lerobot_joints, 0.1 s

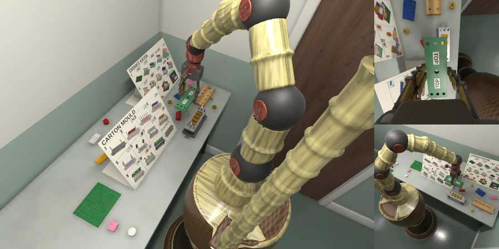R joints 34 4 32 99 1 45 45, 448 -281 261, 0 1 -100, -99 -17 0, 58. Torso joints 299. Base. Camera 41 442 993, 31 -58 -75, -81 -58 11
{"j1.pos": 34.5, "j2.pos": 4.4, "j3.pos": 32.4, "j4.pos": 99.0, "j5.pos": 0.8, "j6.pos": 44.8, "j7.pos": 45.4, "grip.pos": 44, "t1.pos": 299.1, "forward.pos": 0.0, "left.pos": 0.0, "turn_left.pos": 0.0}

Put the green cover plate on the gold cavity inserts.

{"j1.pos": 39.1, "j2.pos": 7.4, "j3.pos": 33.9, "j4.pos": 97.7, "j5.pos": 0.0, "j6.pos": 41.3, "j7.pos": 41.3, "grip.pos": 36, "t1.pos": 299.2, "forward.pos": 0.0, "left.pos": 0.1, "turn_left.pos": 0.0}
